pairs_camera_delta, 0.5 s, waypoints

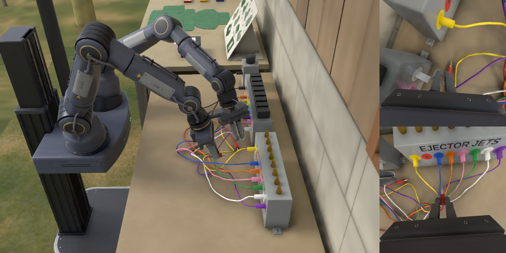R 85 89 1270, 38 75 53, -3 59 -81, 12. L 186 36 1455, 30 87 38, -92 37 -12, 9. Base. Camera 1741, -4 -81 -59

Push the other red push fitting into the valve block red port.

R: position x=-1 y=-2 z=+0 rotation rx=-0.1 ry=+0.0 rz=-0.1 grip=-12 | L: position x=-2 y=+4 z=+1 rotation rx=-0.2 ry=-0.5 rz=+1.1 grip=-5 | base forward=+0 left=+0 turn_left=+0.1
